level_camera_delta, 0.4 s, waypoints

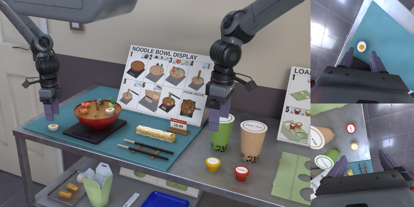R 199 478 962, 0 100 0, -46 0 -89, 94. L -408 619 1283, 0 100 0, 11 0 99, 50. Base. Camera 1556, 0 40 91, 100 -1 0

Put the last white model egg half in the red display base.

R500500500 L499548498500500500500 B500500500
